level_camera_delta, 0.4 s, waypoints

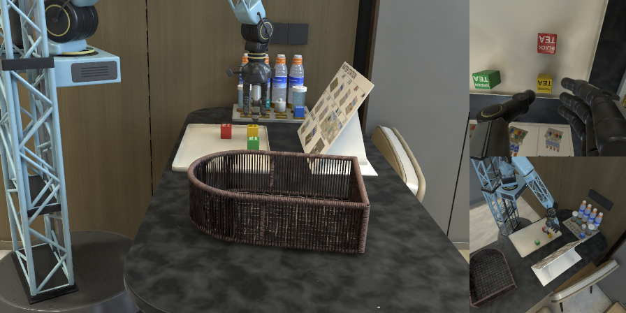R 80 427 1690, 1 100 0, 0 0 100, 45, tips 0 -35 176, 30 33 178, 0 33 178, -30 33 178. Base. Camera 523, 1 33 94, 100 -2 0

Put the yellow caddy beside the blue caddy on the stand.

R495513493499500500499t500500500i500500500m500500501r500499500 B500500500
